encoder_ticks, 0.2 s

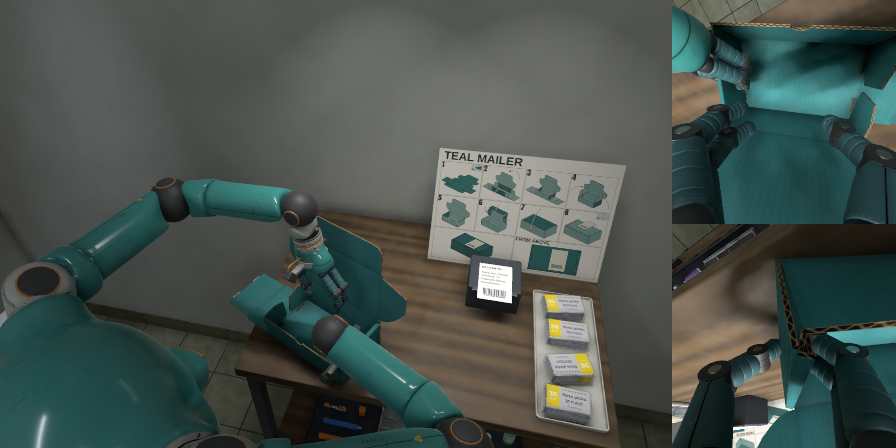R joints 79 57 -72 124 46 -76 -4, 477 -110 834, 46 11 -88, -7 99 9, 3, tips 0 -9 142, 12 11 145, -12 11 145. L joints 97 39 -63 93 88 -88 -16, 491 0 939, 1 -17 -99, -2 99 -17, 70, tips 0 47 146, 12 -43 147, -12 -37 147. Torso joints 443. Base. Camera -24 -545 1791, 55 52 -65, 66 -75 -6
2943,2697,1227,3458,2572,1185,2006,3,0,-9,142,12,11,145,-12,11,145,3149,2493,1334,3102,3051,1043,1871,70,0,47,146,12,-43,147,-12,-37,147,443,0,0,2048

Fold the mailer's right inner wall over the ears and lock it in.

2939,2690,1221,3448,2572,1190,2002,0,0,6,134,12,-2,140,-12,-2,139,3163,2441,1321,3050,3035,1044,1868,62,0,43,146,12,-38,147,-12,-32,147,442,0,0,2048
